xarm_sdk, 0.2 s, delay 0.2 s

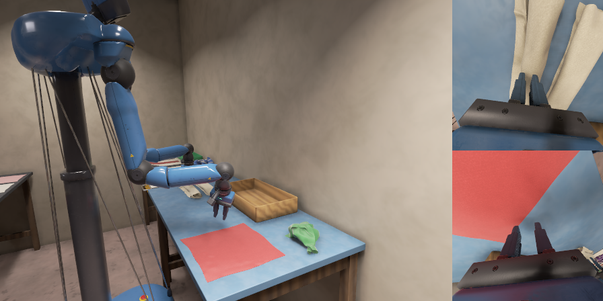R 425 -254 83, 1 34 -94, -76 61 22, 30. L 438 338 62, 0 0 -100, 100 4 0, 14. Base. Camera 83 -1223 541, 36 92 -17, 93 -37 -4
right.set_servo_cartesian([425.4, -254.0, 83.4, 167.1, 15.3, -132.0])
right.set_gripper_position(276)
left.set_servo_cartesian([437.6, 337.6, 62.2, 180.0, 0.0, 92.4])
left.set_gripper_position(124)
base.move(0.0, 0.0, 0.0)

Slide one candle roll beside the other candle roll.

right.set_servo_cartesian([425.6, -254.0, 83.3, 167.0, 15.3, -132.0])
left.set_servo_cartesian([460.1, 338.9, 55.8, 179.9, 0.1, 92.4])
base.move(0.0, 0.1, 0.0)
